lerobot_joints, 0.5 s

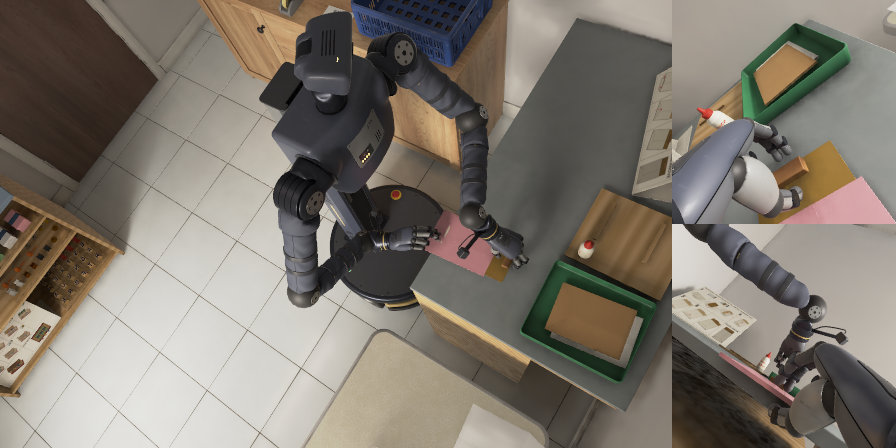R joints 7 37 -93 94 -107 -70 129, 300 -45 805, 77 41 -50, 44 23 87, 22, tips 15 27 124, 23 65 125, 6 64 125, -10 40 66, -21 39 60. L joints 35 12 -67 89 0 -78 69, 528 -7 824, 5 0 -100, -100 -4 -5, 40, tips 15 -19 125, 24 -75 125, 6 -74 125, -10 -40 66, -22 -39 60. Torso joints 771. Base. Camera 717 -478 2454, -40 18 -90, 81 53 -25
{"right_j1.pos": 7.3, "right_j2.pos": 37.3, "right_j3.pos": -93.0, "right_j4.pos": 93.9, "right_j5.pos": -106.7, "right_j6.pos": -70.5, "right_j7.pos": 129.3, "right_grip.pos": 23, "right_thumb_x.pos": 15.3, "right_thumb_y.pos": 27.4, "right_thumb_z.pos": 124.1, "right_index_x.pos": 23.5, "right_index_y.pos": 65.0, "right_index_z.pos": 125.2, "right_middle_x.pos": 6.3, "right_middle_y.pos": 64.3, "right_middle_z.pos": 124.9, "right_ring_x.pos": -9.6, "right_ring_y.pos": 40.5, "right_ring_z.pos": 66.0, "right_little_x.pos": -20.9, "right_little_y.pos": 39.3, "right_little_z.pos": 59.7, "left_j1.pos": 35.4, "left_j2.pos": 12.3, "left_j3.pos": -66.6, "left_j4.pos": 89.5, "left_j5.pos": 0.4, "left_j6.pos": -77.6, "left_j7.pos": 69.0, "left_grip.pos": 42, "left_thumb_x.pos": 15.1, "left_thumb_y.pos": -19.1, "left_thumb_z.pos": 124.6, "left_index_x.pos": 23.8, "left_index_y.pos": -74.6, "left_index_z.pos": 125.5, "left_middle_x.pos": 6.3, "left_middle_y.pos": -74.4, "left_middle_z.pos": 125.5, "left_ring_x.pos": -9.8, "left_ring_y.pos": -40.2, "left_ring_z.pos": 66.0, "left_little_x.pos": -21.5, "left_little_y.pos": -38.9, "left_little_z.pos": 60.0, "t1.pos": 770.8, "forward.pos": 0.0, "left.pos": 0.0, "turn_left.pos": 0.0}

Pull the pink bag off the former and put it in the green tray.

{"right_j1.pos": 7.2, "right_j2.pos": 37.4, "right_j3.pos": -93.0, "right_j4.pos": 94.0, "right_j5.pos": -106.8, "right_j6.pos": -70.5, "right_j7.pos": 129.3, "right_grip.pos": 9, "right_thumb_x.pos": 15.3, "right_thumb_y.pos": 33.5, "right_thumb_z.pos": 124.1, "right_index_x.pos": 23.5, "right_index_y.pos": 56.2, "right_index_z.pos": 125.3, "right_middle_x.pos": 6.3, "right_middle_y.pos": 56.7, "right_middle_z.pos": 125.0, "right_ring_x.pos": -9.7, "right_ring_y.pos": 40.8, "right_ring_z.pos": 65.8, "right_little_x.pos": -20.7, "right_little_y.pos": 39.4, "right_little_z.pos": 59.8, "left_j1.pos": 35.0, "left_j2.pos": 12.2, "left_j3.pos": -66.8, "left_j4.pos": 88.6, "left_j5.pos": -0.1, "left_j6.pos": -76.6, "left_j7.pos": 69.3, "left_grip.pos": 3, "left_thumb_x.pos": 16.1, "left_thumb_y.pos": -37.3, "left_thumb_z.pos": 121.8, "left_index_x.pos": 23.0, "left_index_y.pos": -60.3, "left_index_z.pos": 123.9, "left_middle_x.pos": 6.3, "left_middle_y.pos": -60.3, "left_middle_z.pos": 123.0, "left_ring_x.pos": -9.8, "left_ring_y.pos": -40.2, "left_ring_z.pos": 64.0, "left_little_x.pos": -20.5, "left_little_y.pos": -38.9, "left_little_z.pos": 58.0, "t1.pos": 770.8, "forward.pos": -0.1, "left.pos": 0.0, "turn_left.pos": 0.0}
